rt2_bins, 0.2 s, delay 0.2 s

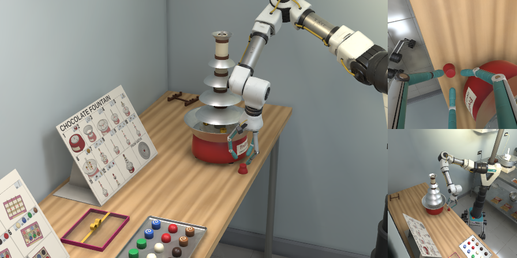R 350 -448 62, -1 -24 -97, -3 -97 24, 43, tips 0 -28 199, 24 14 200, -24 14 200. Base. Camera 1420 1223 1078, -42 -81 -42, -89 46 0

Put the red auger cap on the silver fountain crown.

0 128 128 125 128 128 128 192 128 128 128 128 128 128 128 128 128 128 128 128
